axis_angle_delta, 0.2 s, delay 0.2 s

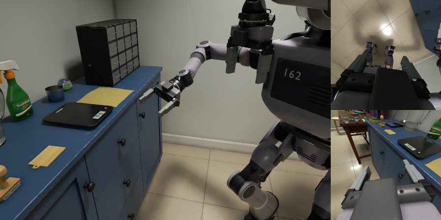R 539 -339 835, 92 24 -31, 32 -91 26, 94. L 402 -33 1025, 0 0 -100, 0 -100 0, 94. Camera 885 365 1210, -45 -77 -45, -86 51 -2

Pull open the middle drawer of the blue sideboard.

right position: -1.3 0.7 -5.2; rotation: 0.67 0.46 -0.58 33.1
left position: 0.0 0.0 0.0
